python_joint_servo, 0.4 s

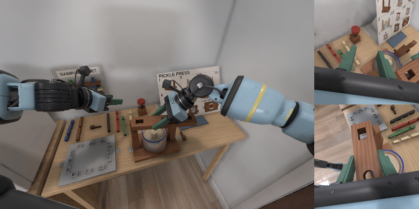R joints 105 16 -89 82 -59 57 -52, 477 98 237, -21 69 -69, 95 30 1, 47. L joints 152 70 -139 132 44 -38 -113, 513 273 285, 78 -27 -57, -33 -94 0, 44. Torso joints 464. Base. Camera 159 19 593, 75 17 -64, 22 -98 0
right.servo_j([1.841, 0.280, -1.547, 1.440, -1.037, 0.987, -0.906])
right.gripper.move(0.047)
left.servo_j([2.652, 1.215, -2.419, 2.296, 0.766, -0.665, -1.969])
left.gripper.move(0.044)
torso.move(0.464)
base.move(0.000, 0.000, 0.000)

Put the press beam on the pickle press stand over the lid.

right.servo_j([1.805, 0.173, -1.511, 1.300, -0.983, 1.131, -1.099])
right.gripper.move(0.036)
